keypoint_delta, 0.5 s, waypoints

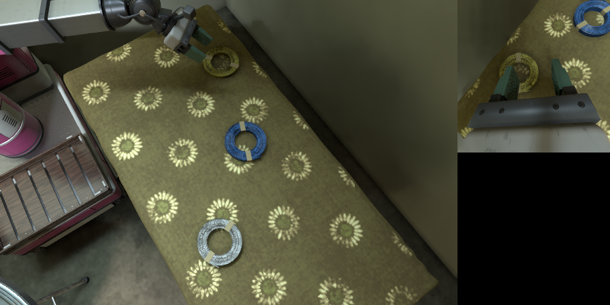R -71 688 566, 78 57 -25, -25 -7 -96, 56. Camera 1571, 1 94 33, 100 -1 0

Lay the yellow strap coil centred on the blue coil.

R534550542493500543516511538
